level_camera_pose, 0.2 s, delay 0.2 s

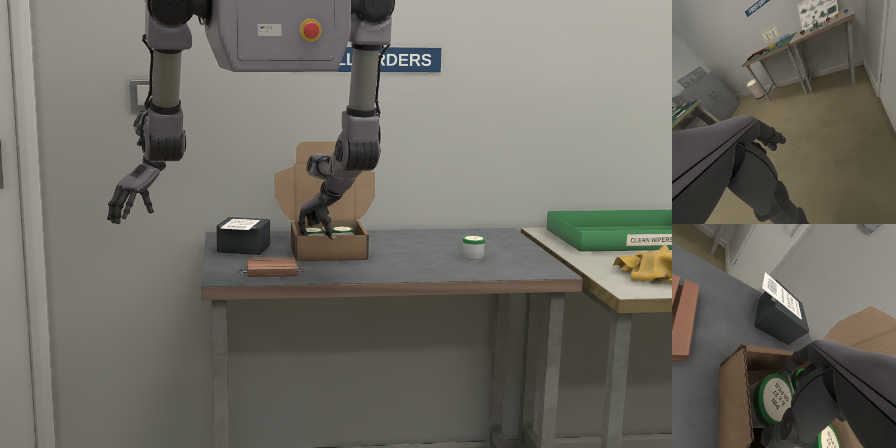R -46 609 2558, 12 98 17, -80 0 60, 42, tips 15 7 125, 24 83 126, 5 45 62, -12 43 55, -28 40 50. L -539 520 2408, -5 99 12, 73 -4 69, 96, tips 15 12 123, 26 -105 124, 5 -106 125, -16 -106 122, -40 -102 103. Base. Camera 671, 0 22 98, 100 -1 0
R488652890512598517420500560042t500500500i500500500m500500500r500500500l500500500 L365630852495599512573496569096t500500500i500500500m500500500r500500500l500500500 B500500500

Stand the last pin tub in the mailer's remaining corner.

R488644890512598517420500560043i500503500m500499506r500499505l500499504
